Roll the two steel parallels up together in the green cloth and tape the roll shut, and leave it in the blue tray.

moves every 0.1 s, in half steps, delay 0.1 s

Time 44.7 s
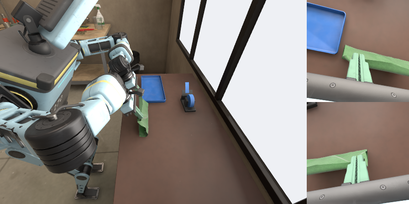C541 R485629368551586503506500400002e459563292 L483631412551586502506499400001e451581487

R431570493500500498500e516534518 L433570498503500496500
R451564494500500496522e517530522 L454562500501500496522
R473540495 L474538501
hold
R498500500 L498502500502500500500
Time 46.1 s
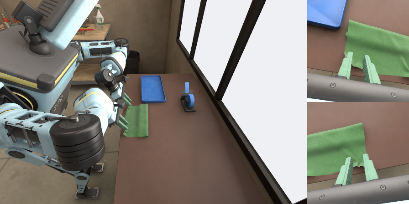C541 R472643367553585503506500400024e462569296 L469645411553585503506500400023e453589485

R519502520514548514540 L535488556498500516500e466476565
R526502533514558518540 L546486575498498520500
R533500536514560518526 L546486579498500520500
R535502538514560518500 L548484577498500520500
R535500540516558516500 L545484573498500520500
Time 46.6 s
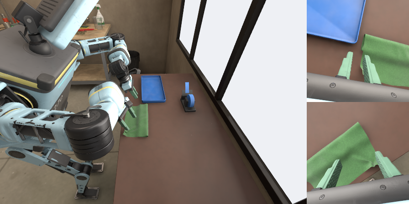C541 R479643375537592492456510410074e465574305 L481642429538592503506500400023e442584503

R534500544516558516500 L541484568498500520500
R533502542516558516500 L533488556498500518500
R535502542516558516500 L520492534499500512500
R535504542514558516500e507518541
R533504542514558516500e505516540 L500500500500500500500
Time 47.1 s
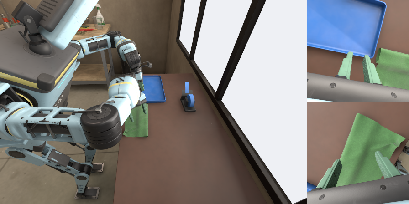C541 R488643386517598491415510448074e468580316 L488639441526597502506500400023e437583508

R529508541516558516500e504520534
R520514532516558516500
R513520521516554516500
R507512509511534509500
R502506502
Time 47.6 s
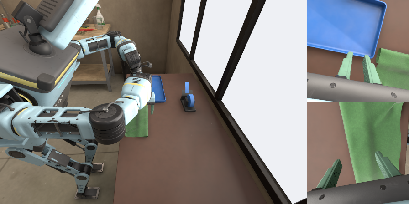C541 R493647393500600500400500494074e469586321 L488639441526597501506500400023e437583508

R500500500500500500500
hold
R500500500
R498504500500500500500
R494522501500502500500
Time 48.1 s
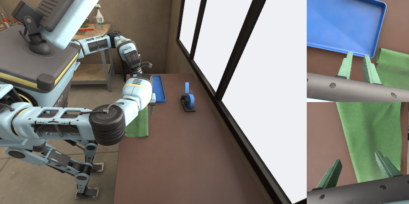C541 R493647393500600500400500494074e469586321 L488639441526597501506500400023e437583508

R492540499500504500500
R494546499500504500500
R498540500500502500482
R502524500
R504508500500500500460
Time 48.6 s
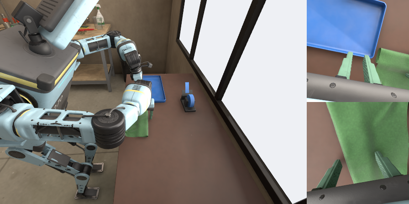C541 R492657393500600500400500496074e469591321 L488639441526597501506500400023e437583508

R504500500500500500460
R502498502500500500460
R502500502500500500460
R502500500500500500490
R500500500500500500490
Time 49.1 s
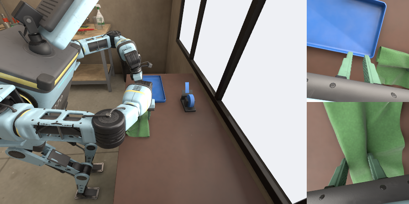C541 R493657393500600500400500496042e469591322 L488639441526597501506500400023e437583508

R500500500500502500490
R500500500500502500490
hold
hold
R508474499502498498500
R520450502501498494500
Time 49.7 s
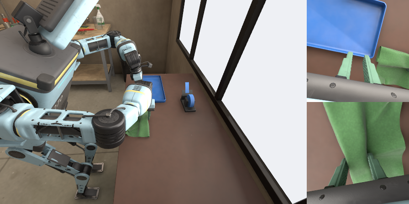C541 R493656393500600500400500497042e469590321 L488639441526597501506500400023e437583508

R539430503500500486500
R553426504501500476500
R571428505503498471500
R583438506502498469500
R587448505503500471500
